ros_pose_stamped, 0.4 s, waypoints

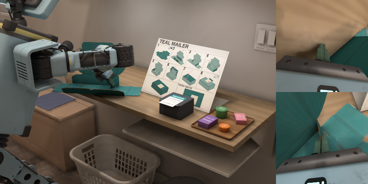R 552 -109 31, 59 0 -81, -1 -100 -1, 2. L 550 91 23, 37 -41 -83, -16 -91 38, 0. Base. Camera -671 -1470 738, 67 64 -38, 68 -73 -2
right_pose: {position: {x: 0.5518, y: -0.1092, z: 0.0308}, orientation: {x: -0.950, y: 0.007, z: -0.311, w: 0.002}}
right_gripper: {position: 0.0021}
left_pose: {position: {x: 0.5503, y: 0.0913, z: 0.0231}, orientation: {x: 0.956, y: -0.039, z: 0.201, w: 0.208}}
left_gripper: {position: 0.0000}
base: {forward: 0.0000, left: 0.0000, turn_left: 0.000}

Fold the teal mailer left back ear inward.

right_pose: {position: {x: 0.5510, y: -0.1074, z: 0.0220}, orientation: {x: -0.954, y: 0.001, z: -0.298, w: 0.000}}
right_gripper: {position: 0.0000}
left_pose: {position: {x: 0.5561, y: 0.0875, z: 0.0242}, orientation: {x: 0.959, y: -0.037, z: 0.206, w: 0.192}}
left_gripper: {position: 0.0005}
base: {forward: -0.0002, left: 0.0000, turn_left: 0.000}
